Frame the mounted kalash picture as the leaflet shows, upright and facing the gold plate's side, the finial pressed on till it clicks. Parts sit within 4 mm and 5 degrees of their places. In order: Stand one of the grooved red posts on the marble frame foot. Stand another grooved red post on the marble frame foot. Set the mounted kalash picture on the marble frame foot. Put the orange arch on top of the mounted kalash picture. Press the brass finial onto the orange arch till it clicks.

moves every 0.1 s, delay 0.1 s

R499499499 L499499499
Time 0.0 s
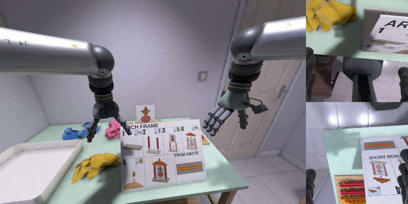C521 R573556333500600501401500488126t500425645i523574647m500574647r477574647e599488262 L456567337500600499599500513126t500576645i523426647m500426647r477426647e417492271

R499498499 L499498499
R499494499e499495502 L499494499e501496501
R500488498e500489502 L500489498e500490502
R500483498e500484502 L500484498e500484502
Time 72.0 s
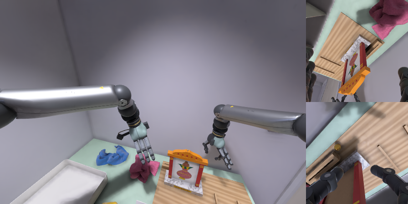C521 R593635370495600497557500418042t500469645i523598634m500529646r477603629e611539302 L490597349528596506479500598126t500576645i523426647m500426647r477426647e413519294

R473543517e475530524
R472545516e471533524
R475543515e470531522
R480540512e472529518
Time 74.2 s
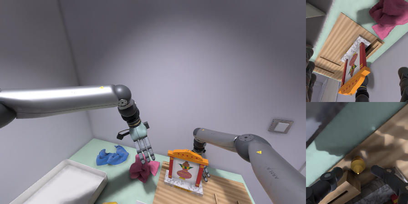C521 R577681381496600498556500417042t500469645i523598634m500529646r477603629e588571317 L490597349528596506479500598126t500576645i523426647m500426647r477426647e414519294

R499505498
hold
hold
Rt500502500m500499500
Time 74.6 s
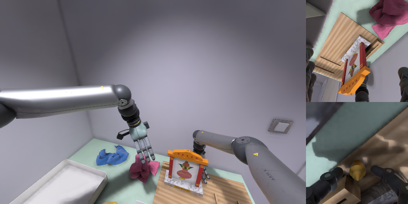C521 R577683381496600498556500417042t500469645i523598634m500529646r477603629e588573317 L490597349528596506479500598126t500576645i523426647m500426647r477426647e414519294

Rt500505500m500496500
hold
R499499498t500505500m500496500
Rt500505500m500496500
Rt500505500m500496500
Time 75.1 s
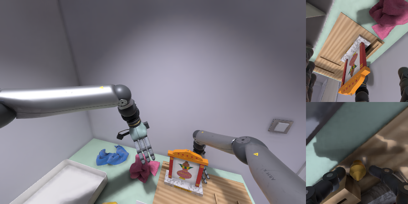C521 R577683381496600498556500417034t500474645i523598634m500525646r477603629e588572317 L490597349528596506479500598126t500576645i523426647m500426647r477426647e414519294

Rt500505500m500496500
Rt500505500m500496500
Rt500505500m500496500
Rt500505500m500496500
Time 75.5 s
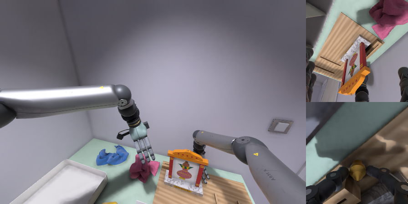C521 R577683381496600498556500417024t500479645i523598634m500521646r477603629e588572317 L490597349528596506479500598126t500576645i523426647m500426647r477426647e414519294

Rt500505498m500491497r500499501
Rt500516493i500502498m500475489r500495504
Rt500526487i500499501m500461478r500494505
Rt500528485i500496503m500459475r500494505
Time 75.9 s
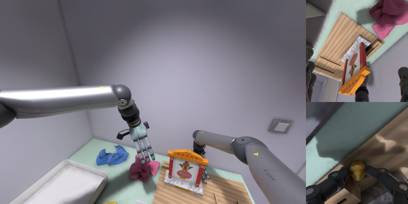C521 R577683381496600498556500417020t500482644i523597634m500519646r477600631e588572317 L490597349528596506479500598126t500576645i523426647m500426647r477426647e414519294

R499498499i500495503m500458475r500494505
R499495499i500495503r500494505
R499490498i500494504r500493505
R500482498i500493504r500493504
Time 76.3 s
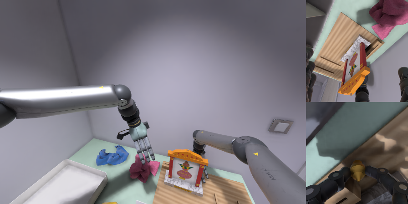C521 R577682381496600498556500417019t500483644i523591638m500519646r477594637e588572317 L490597349528596506479500598126t500576645i523426647m500426647r477426647e414519294

R501474497
R505465495i500494503r500495503
R508457493i500494503r500493504
R511451490
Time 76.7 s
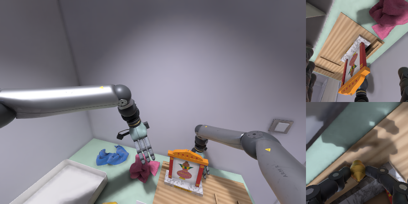C521 R579670380497600498556501417019t500483644i523584642m500519646r477586641e593565316 L490597349528596506479500598126t500576645i523426647m500426647r477426647e414519294

R512449487i500495502
R509447486
R503445486r500498501
R497445485
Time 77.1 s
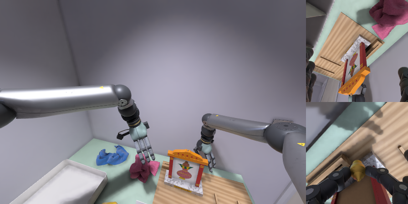C521 R583648376496600499556501417019t500483644i523578645m500519646r477581644e604552310 L490597349528596506479500598126t500576645i523426647m500426647r477426647e413519294

R494443485e506468489
R493443485e501464490
R492444485e498463489
R489447485e494463490
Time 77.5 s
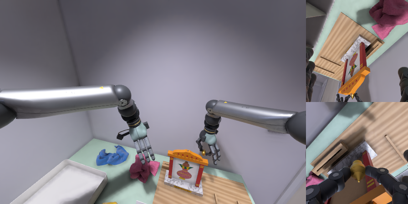C521 R580621369496600499556501417019t500483644i523578645m500519646r477580645e609535302 L490597349528596506479500598126t500576645i523426647m500426647r477426647e413519294

R485452486e490466492
R475461488e484469496
R464471489e480476501
R455482491e477484507
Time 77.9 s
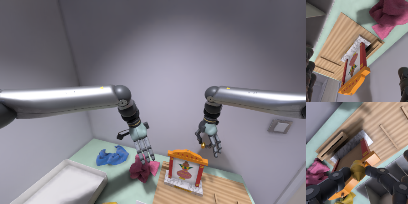C521 R572606365496600499556501417019t500483644i523578645m500519646r477580645e606524299 L490597349528596506479500598126t500576645i523426647m500426647r477426647e413519294

R452490493e474485508
R459498494e476490509
R471501495e484497508
R483503497
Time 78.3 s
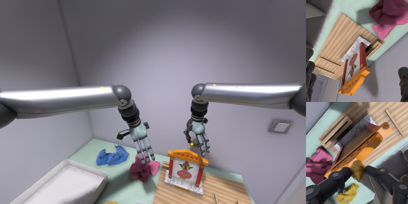C521 R553603362497600498556500417019t500483644i523578645m500519646r477580645e597517302 L490597349528596506479500598126t500576645i523426647m500426647r477426647e414519294

R494504498
R499503498
hold
hold
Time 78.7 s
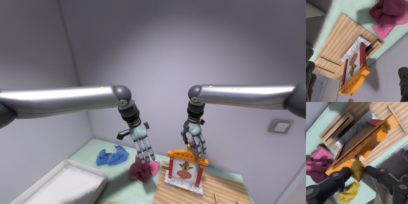C521 R551604362496600498556501417019t500483644i523578645m500519646r477580645e596518302 L490597349528596506479500598126t500576645i523426647m500426647r477426647e414519294

hold
R498500498
R498502498499500499500
R499505498
R498507499499500499500
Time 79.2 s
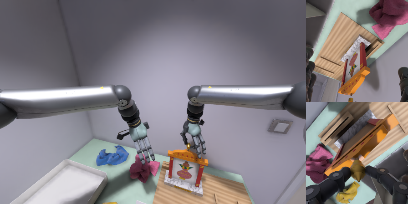C521 R551605362497600497556499417019t500483644i523578645m500519646r477580645e595518303 L490597349528596506479500598126t500576645i523426647m500426647r477426647e414519294

R499507499499500499500
R499506498
R499504498
hold
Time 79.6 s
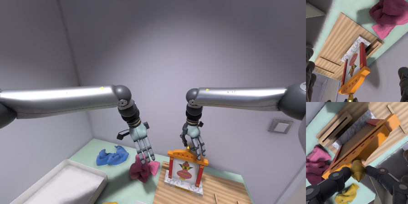C521 R551609362498600496556498417019t500483644i523578645m500519646r477580645e594519304 L490597349528596506479500598126t500576645i523426647m500426647r477426647e414519294

R499500499
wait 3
R500500498
R500501498
R499503498
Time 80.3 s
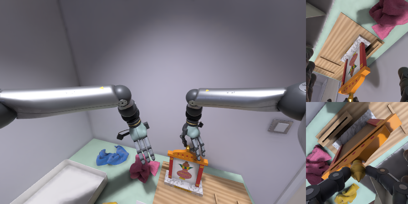C521 R551609362498600496556498417019t500483644i523578645m500519646r477580645e594520304 L490597349528596506479500598126t500576645i523426647m500426647r477426647e414519294

R499505499
R499507499
R500509498
R500510498t500525488r500499500
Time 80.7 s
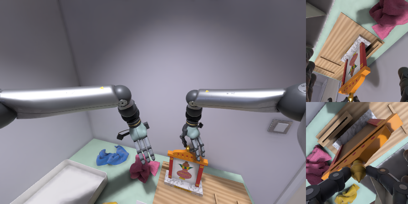C521 R551610362498600497556498417018t500483643i523578645m500519646r477580645e594521306 L490597350528596506479500598126t500576645i523426647m500426647r477426647e414519295

Rt500526487
R500508499
R500506499r500499500
R500502498
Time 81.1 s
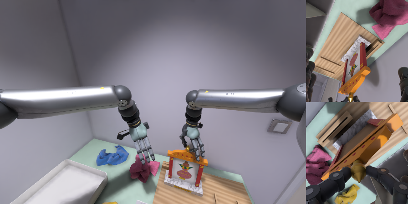C521 R551610363498600497556498417018t500483643i523578645m500519646r477579645e594521306 L490598350528596506479500598126t500576645i523426647m500426647r477426647e414520295

R500498498
R500496498
R500495498
hold
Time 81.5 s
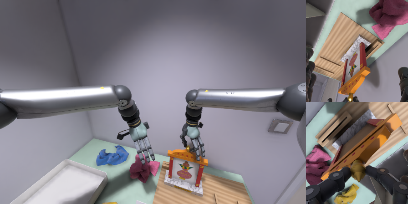C521 R551610362498600496556498417019t500483644i523578645m500519646r477578645e594520305 L490598349528596506479500598126t500576645i523426647m500426647r477426647e414519294

hold
hold
hold
hold
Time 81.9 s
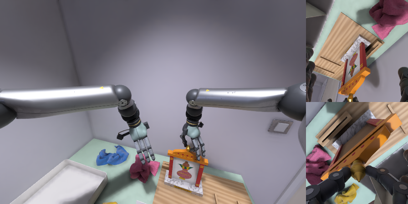C521 R551609362498600496556498417019t500483644i523578645m500519646r477578645e595520304 L490597349528596506479500598126t500576645i523426647m500426647r477426647e414519294

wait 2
R499499498
R499501499
R499502499
hold
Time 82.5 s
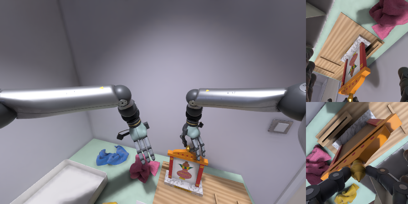C521 R551609362498600496556498417019t500483644i523578645m500519646r477578645e594520305 L490597349528596506479500598126t500576645i523426647m500426647r477426647e414519294

R499500498t500521490m500467483
Rt500507497m500488496
Rt500499500m500500501
R500499499m500501500
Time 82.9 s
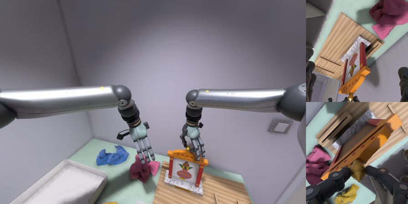C521 R551610362498600496556498417020t500482644i523578645m500520646r477578645e594520305 L490597349528596506479500598126t500576645i523426647m500426647r477426647e414519294

hold
Rt500499500
Rt500498500m500502500
R499499498t500492500i500508496m500506500r500508496
Rt500486500i500514493m500511500r500514493
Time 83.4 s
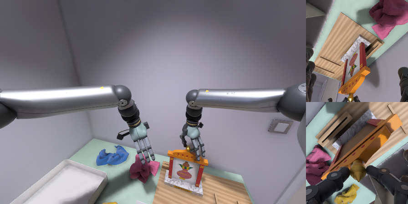C521 R551610362498600496556498417024t500480644i523578645m500522646r477578645e594520305 L490597349528596506479500598126t500576645i523426647m500426647r477426647e414519294

Rt500488501i500514492m500508500r500514492
R499498499t500493501i500516490r500513491
R499493499i500512491m500501500r500512491
R499485498i500509493
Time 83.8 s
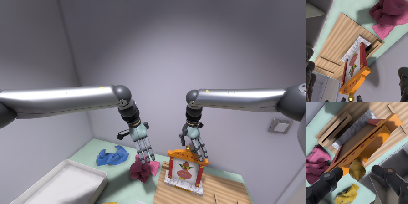C521 R551610362498600496556498417045t500468645i523593637m500531646r477592637e594520305 L490597349528596506479500598126t500576645i523426647m500426647r477426647e414519294

R498474495i500505496
R497468491r500503497e494483492
R493474478e498479486
R489484464e506483484
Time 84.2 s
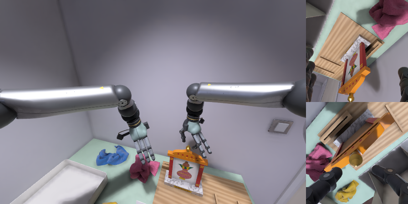C521 R550599359498600496556498417046t500467645i523603629m500531646r477601630e594513299 L490597349528596506479500598126t500576645i523426647m500426647r477426647e414519294

R486492454e513492485
R485497449e515497487
R485499448
R485499451
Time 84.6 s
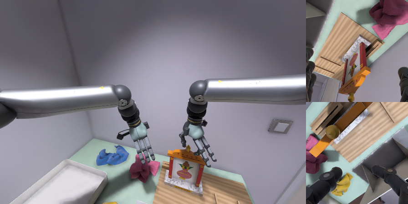C521 R545596343498600497556498417046t500467645i523603629m500531646r477602629e600510294 L490597349528596506479500598126t500576645i523426647m500426647r477426647e414519294

R488499463
R492499476
R496500488
R498500496499500500500
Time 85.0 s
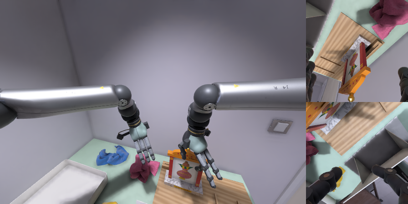C521 R540596327498600497556499417046t500467645i523603629m500531646r477602629e604510291 L490597350528596506479500598126t500576645i523426647m500426647r477426647e414519295

hold
hold
hold
hold
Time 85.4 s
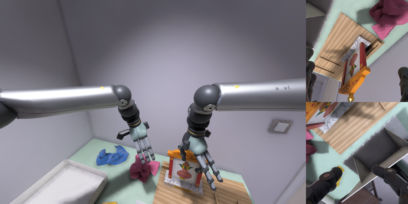C521 R539596326498600496556498417046t500467645i523603629m500531646r477602629e604510291 L490597349528596506479500598126t500576645i523426647m500426647r477426647e414519294

hold
hold
hold
hold
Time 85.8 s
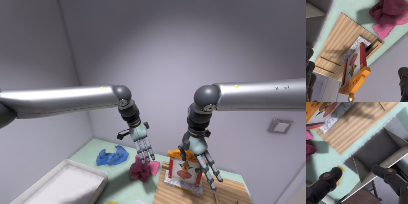C521 R540596326498600496556498417046t500467645i523603629m500531646r477602629e604510291 L490597349528596506479500598126t500576645i523426647m500426647r477426647e414519294

hold
hold
hold
hold
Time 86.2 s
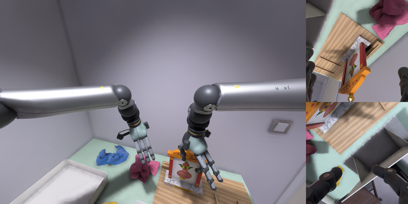C521 R540596326498600496556498417046t500467645i523603629m500531646r477602629e604510291 L490597349528596506479500598126t500576645i523426647m500426647r477426647e414519294

done
